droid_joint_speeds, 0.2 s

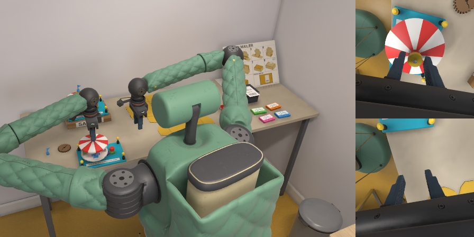R joints 109 41 -103 129 -80 81 2, 567 -82 152, 0 0 -100, 99 -11 0, 40. L joints 90 48 -84 126 93 -95 154, 608 138 140, 1 0 -100, 97 -24 1, 37. Torso joints 538. Camera -625 568 1155, 65 -49 -58, -56 -83 6

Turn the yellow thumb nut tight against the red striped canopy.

[0.00, 0.00, 0.00, 0.00, 0.00, 0.00, 0.00, 0.64, 0.00, 0.00, 0.00, 0.00, 0.00, 0.00, -0.08, 0.67, 0.000]
